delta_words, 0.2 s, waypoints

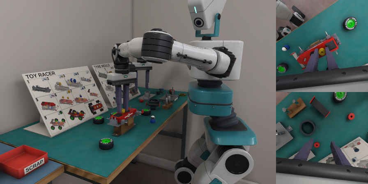R 25 274 1321, 0 100 0, -94 0 -35, 63. L -68 283 885, 0 100 0, -76 0 -65, 24. Base. Camera 392, 0 22 97, 100 -1 0

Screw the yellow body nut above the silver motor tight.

R right 0 L right 0 cw 1 open 10 B500500500
